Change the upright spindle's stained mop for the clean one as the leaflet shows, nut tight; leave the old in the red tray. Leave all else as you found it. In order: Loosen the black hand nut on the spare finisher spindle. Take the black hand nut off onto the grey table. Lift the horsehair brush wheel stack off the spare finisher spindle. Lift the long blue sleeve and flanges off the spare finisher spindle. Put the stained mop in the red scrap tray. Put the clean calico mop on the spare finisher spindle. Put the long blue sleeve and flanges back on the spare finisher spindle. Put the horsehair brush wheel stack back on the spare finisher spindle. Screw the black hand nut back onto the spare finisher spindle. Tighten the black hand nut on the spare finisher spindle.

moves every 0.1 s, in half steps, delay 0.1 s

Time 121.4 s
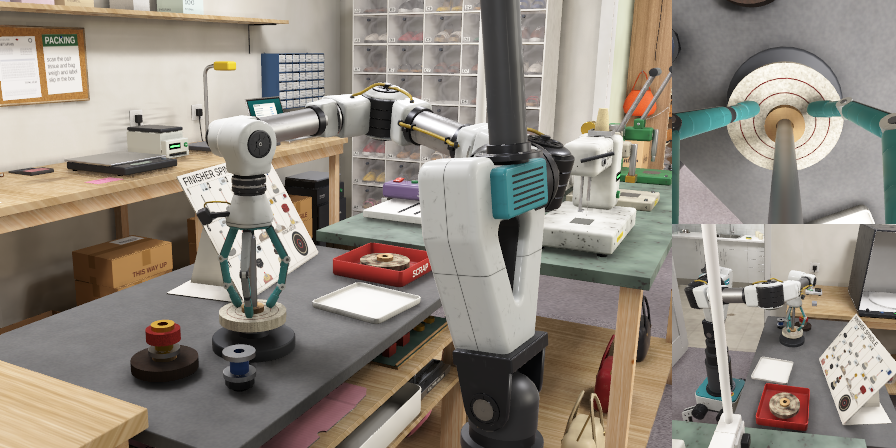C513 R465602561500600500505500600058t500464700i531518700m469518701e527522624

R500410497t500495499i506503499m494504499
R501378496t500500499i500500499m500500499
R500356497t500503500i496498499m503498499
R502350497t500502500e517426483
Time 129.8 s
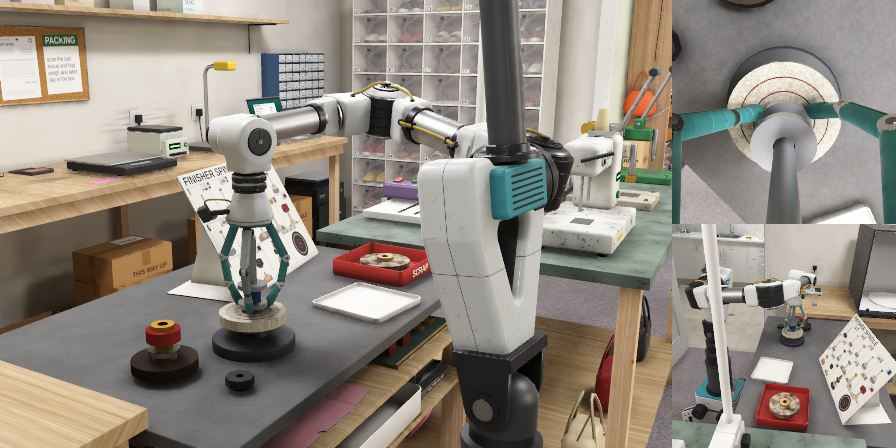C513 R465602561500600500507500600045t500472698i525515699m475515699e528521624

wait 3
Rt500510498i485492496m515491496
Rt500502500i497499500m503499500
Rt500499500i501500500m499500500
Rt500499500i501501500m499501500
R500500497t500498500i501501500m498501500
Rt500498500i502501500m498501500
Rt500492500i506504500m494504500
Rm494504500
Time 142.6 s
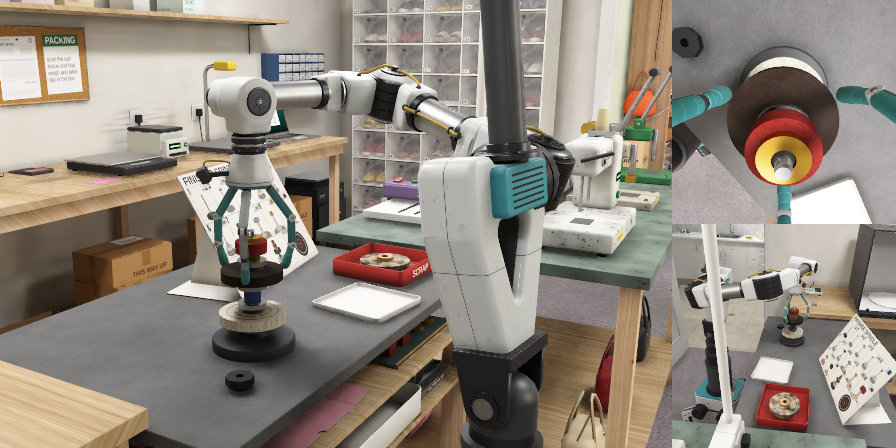C513 R465581562500600500506500600103t500442699i550529699m450529699e530511622

R500380493t500512500i490494500m510494500
R500394487t500512500i490494500m510494500e505450479
R500426463t500512500i490494500m510494500
R500456433t500512500i490494500m510494500
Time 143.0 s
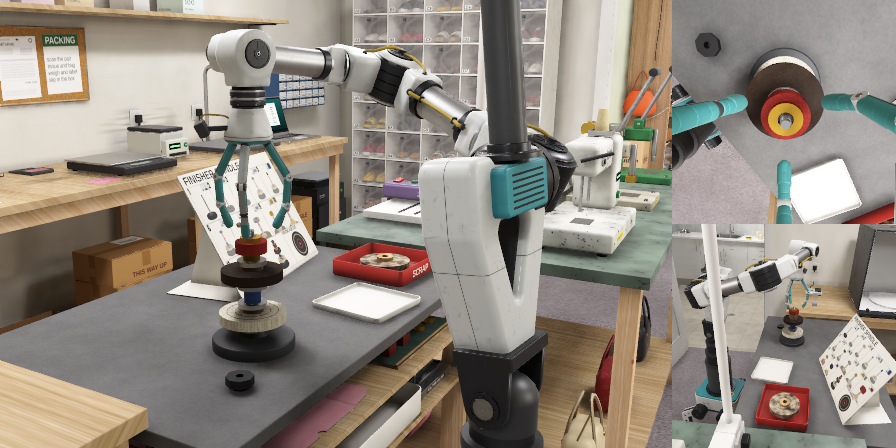C513 R465563560500600500506500600074t500457700i538522699m462522700e531503618

R498488394t500503500i496497500m504498500
R496510370t500510498i487492498m513492498
R496538360t500503500i497498500m503498500
R499562367t500507499i493496499m507496499
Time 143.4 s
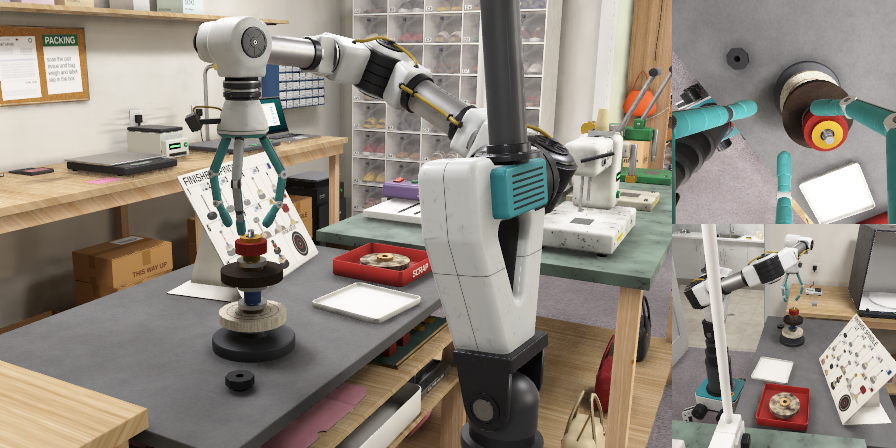C513 R465563540500600501506499600049t500468698i526515698m473515699e521500608

R499592387t500498501i503502501m497502501e439526445
R500616413e449540462
R499634437t500497501
R500642456
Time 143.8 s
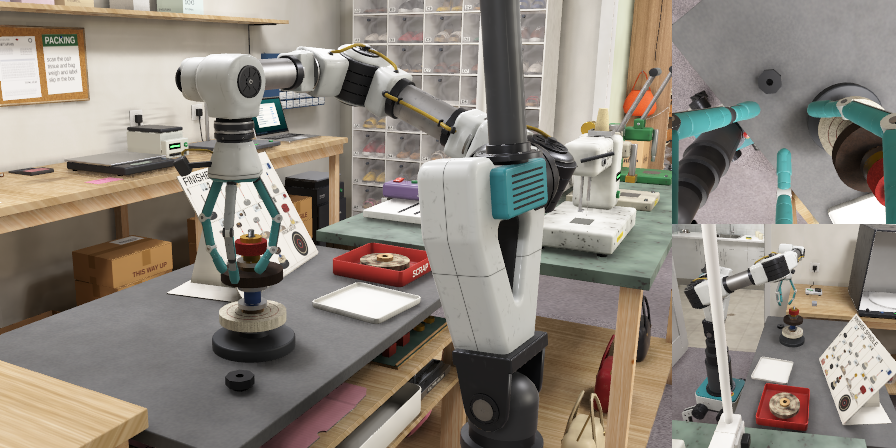C513 R464582524500600501506499600054t500466699i529517699m471517699e511506599

R500640470
R503634480
R502612487
R502584494
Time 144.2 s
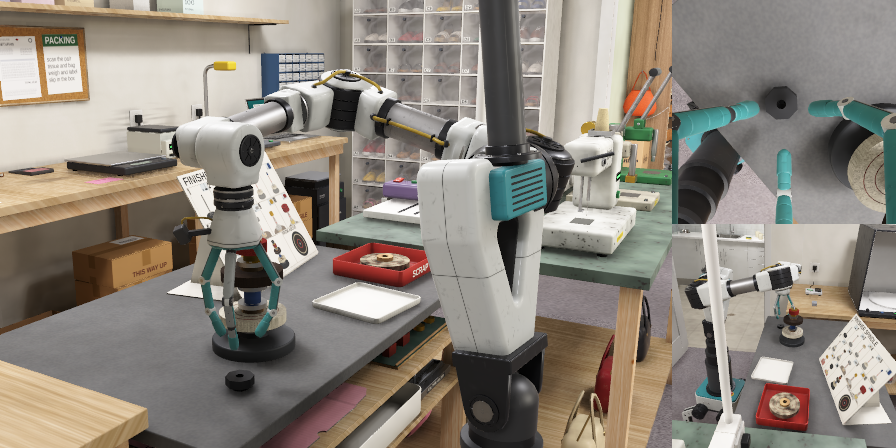C513 R465605520500600500506500600055t500466700i529517699m471517699e505517597

R501548496
hold
hold
R501500498
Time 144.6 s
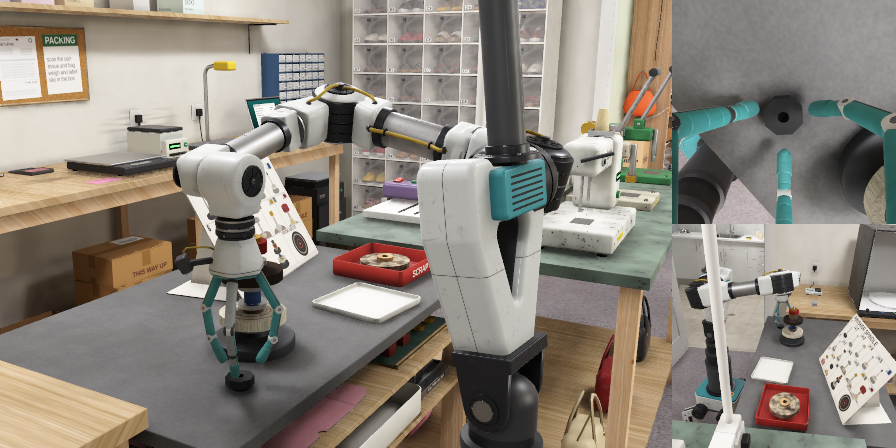C513 R465611520500600500506500600055t500466700i529517699m471517699e504521597

hold
hold
R500514497
R500530497
R500540497
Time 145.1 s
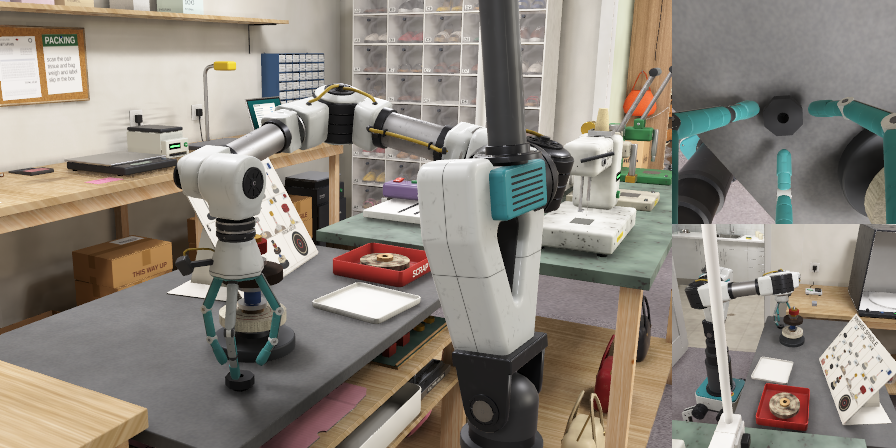C513 R465614520500600500506500600055t500466700i529517699m471517699e504522597

R500538497e496518499
R500524497e497510498
hold
R501502498
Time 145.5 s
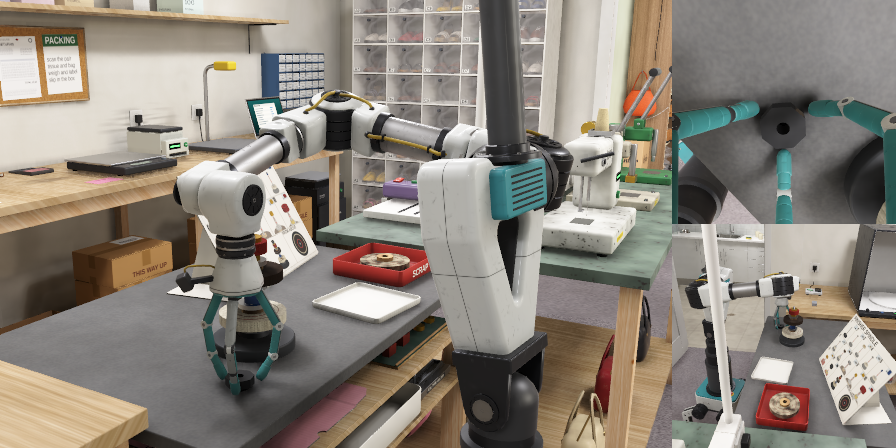C513 R464619520500600500506500600055t500466700i529517699m471517699e503524597

hold
hold
Rt500506500i495497500m505497500
Rt500512500i490494500m510494500
Rt500507500i495497500m505497500
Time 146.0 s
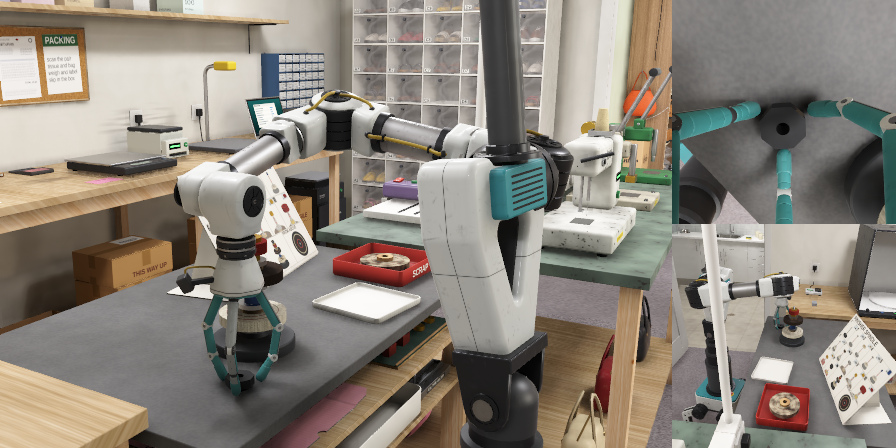C513 R465619520500600500506500600044t500472700i525514699m475514700e503524597

Rt500505499i493496499m507496499
Rt500510497i487492496m513492496
Rt500516495i479488493m521488493
Rm521488492
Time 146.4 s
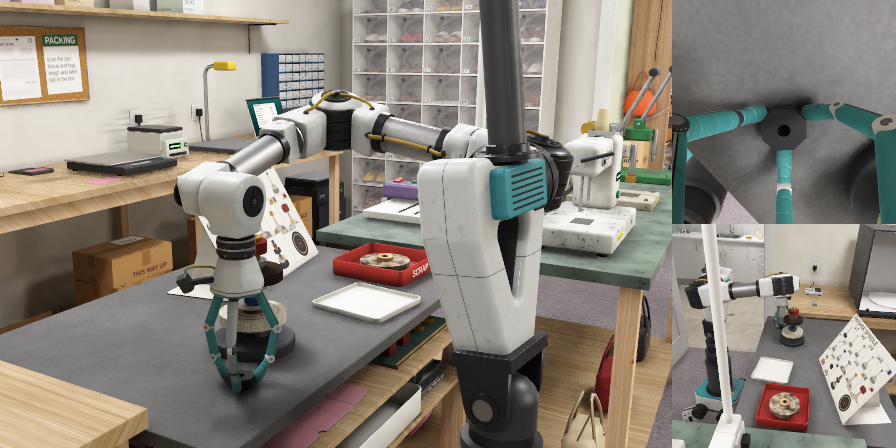C513 R465619520500600500506500600037t500475699i522512699m478513699e503524597

hold
hold
hold
R500474497500486500500i480490493
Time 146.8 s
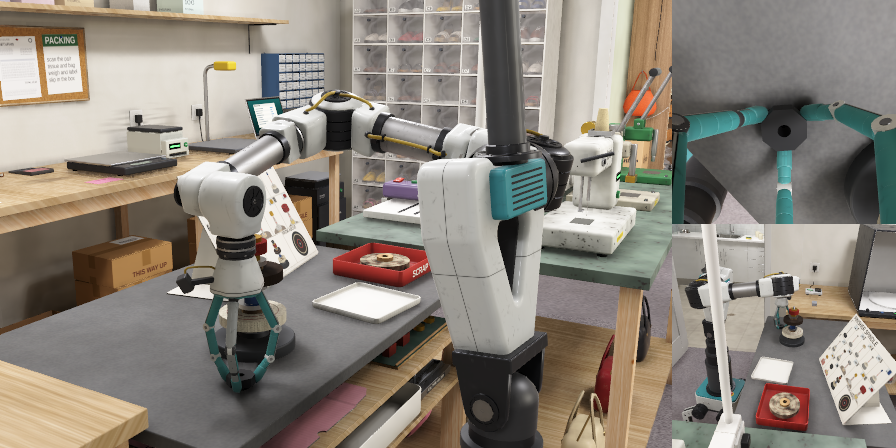C513 R465619520500600500506500600037t500476699i522512699m478513699e503524597

R501446498500470500500
R500408503500446500500
R501382508500424500500
R500364517500410500500
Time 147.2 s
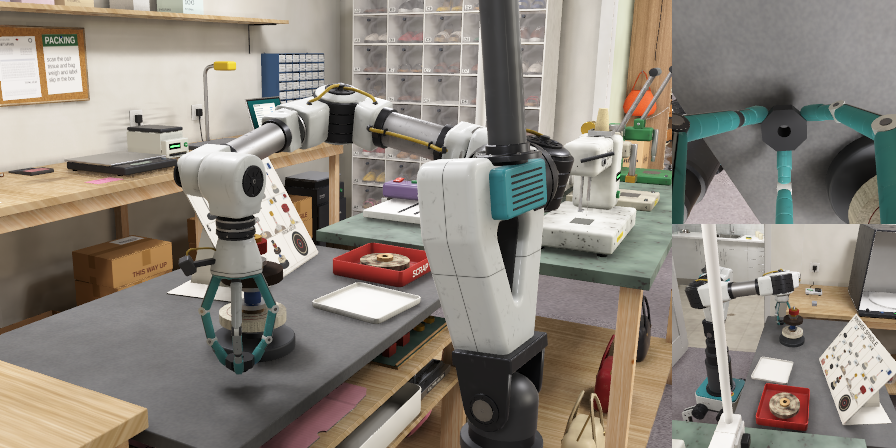C513 R464606521500600500479500598037t500476699i522512699m478513699e505519599

R501356528501406498500
R504356542501404498500
R502362558501404498500e541460535
R503372577501404498500e548466543
